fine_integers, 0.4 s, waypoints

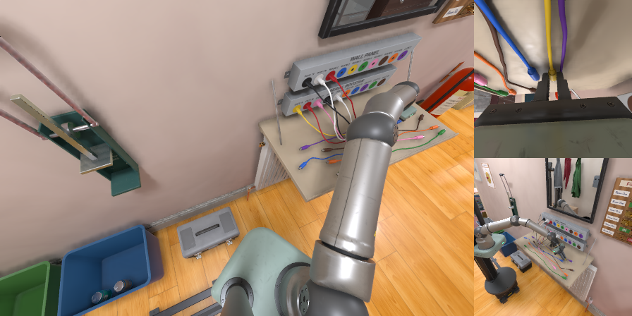R 870 -38 899, 58 -29 -76, 46 89 1, 12. Camera -13 190 1476, 42 31 -85, 59 -81 0
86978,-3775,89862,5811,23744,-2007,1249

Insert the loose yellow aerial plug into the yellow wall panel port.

86503,-3642,90164,5577,23847,-2010,0
